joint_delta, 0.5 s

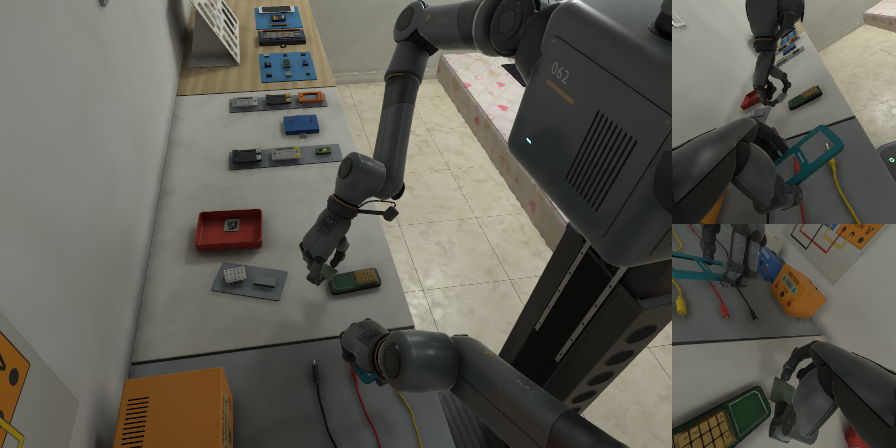R joints 17 73 -71 121 3 -33 61, 415 -183 46, 0 -1 -100, 86 51 0, 16, tips 17 23 108, 26 67 109, 6 44 65, -13 42 58. L joints 59 63 -104 123 33 -22 28, 394 53 78, -1 0 -100, -30 95 0, 43, tips 18 -16 123, 26 -76 124, 6 -75 124, -14 -43 57. Torso joints 763. Base. Camera 555 400 783, -19 -68 -70, -97 25 2

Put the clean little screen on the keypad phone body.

R839552165496834734055485t501502499i500496498m500500500r500500500 L499500500499499500500485t500483497i499509499m500508498r500500500 T501 B500500500
